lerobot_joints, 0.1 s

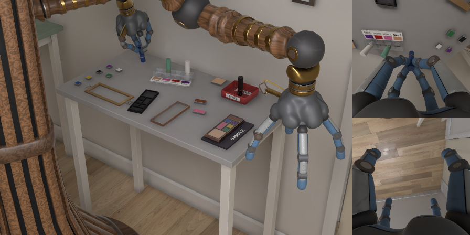R joints -20 45 94 107 -43 -98 -56, 495 -578 237, 3 -1 -100, 88 -48 3, 195, tips 0 -110 179, 109 0 179, 0 109 179, -109 0 179. L joints -34 -27 34 120 1 -79 9, 476 384 132, 30 20 -93, -95 -3 -31, 13, tips 0 16 178, 17 0 179, 1 -17 178, -16 0 177. Torso joints 611. Camera -215 -1402 1017, 36 76 -54, 90 -44 -2
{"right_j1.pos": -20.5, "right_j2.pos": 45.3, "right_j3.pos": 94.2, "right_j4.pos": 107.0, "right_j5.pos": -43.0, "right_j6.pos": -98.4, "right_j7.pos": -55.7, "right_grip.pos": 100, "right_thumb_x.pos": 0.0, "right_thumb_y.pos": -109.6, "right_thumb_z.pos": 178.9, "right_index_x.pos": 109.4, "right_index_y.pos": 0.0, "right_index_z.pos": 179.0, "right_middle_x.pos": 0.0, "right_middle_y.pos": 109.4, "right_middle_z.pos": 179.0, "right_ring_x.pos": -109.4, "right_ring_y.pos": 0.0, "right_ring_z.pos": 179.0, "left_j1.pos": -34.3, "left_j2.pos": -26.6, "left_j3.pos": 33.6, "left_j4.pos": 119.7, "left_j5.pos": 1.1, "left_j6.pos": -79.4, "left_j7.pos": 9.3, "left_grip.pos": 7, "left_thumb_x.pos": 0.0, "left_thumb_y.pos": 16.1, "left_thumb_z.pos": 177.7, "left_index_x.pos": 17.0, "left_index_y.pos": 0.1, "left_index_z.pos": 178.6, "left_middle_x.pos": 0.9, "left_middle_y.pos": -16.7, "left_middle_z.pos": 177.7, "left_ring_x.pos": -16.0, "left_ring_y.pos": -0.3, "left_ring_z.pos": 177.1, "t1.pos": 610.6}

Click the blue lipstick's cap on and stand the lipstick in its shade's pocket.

{"right_j1.pos": -20.4, "right_j2.pos": 45.2, "right_j3.pos": 94.3, "right_j4.pos": 107.0, "right_j5.pos": -43.0, "right_j6.pos": -98.4, "right_j7.pos": -55.7, "right_grip.pos": 100, "right_thumb_x.pos": 0.0, "right_thumb_y.pos": -109.6, "right_thumb_z.pos": 178.9, "right_index_x.pos": 109.4, "right_index_y.pos": 0.0, "right_index_z.pos": 179.0, "right_middle_x.pos": 0.0, "right_middle_y.pos": 109.4, "right_middle_z.pos": 179.0, "right_ring_x.pos": -109.4, "right_ring_y.pos": 0.0, "right_ring_z.pos": 179.0, "left_j1.pos": -38.0, "left_j2.pos": -21.0, "left_j3.pos": 33.1, "left_j4.pos": 116.0, "left_j5.pos": -5.7, "left_j6.pos": -82.1, "left_j7.pos": 12.5, "left_grip.pos": 0, "left_thumb_x.pos": 0.0, "left_thumb_y.pos": -12.0, "left_thumb_z.pos": 157.7, "left_index_x.pos": -25.4, "left_index_y.pos": 0.3, "left_index_z.pos": 145.2, "left_middle_x.pos": 0.4, "left_middle_y.pos": 24.2, "left_middle_z.pos": 145.7, "left_ring_x.pos": 22.7, "left_ring_y.pos": -0.3, "left_ring_z.pos": 146.2, "t1.pos": 610.7}
